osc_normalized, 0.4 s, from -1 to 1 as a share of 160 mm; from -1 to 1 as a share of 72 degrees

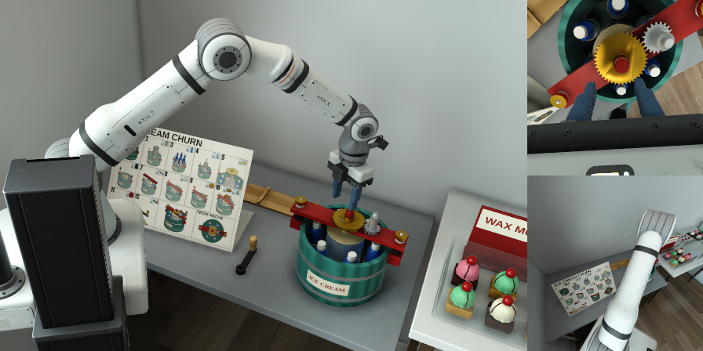R 85 -628 1008, 0 0 -100, -91 -41 0, 49. Base. Camera -898 -158 1852, 78 -20 -59, -21 -98 6

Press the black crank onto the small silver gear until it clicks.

[0.095, 0.544, -0.112, -0.004, 0.000, 0.158, 0.10, 0.000, 0.000, 0.000]
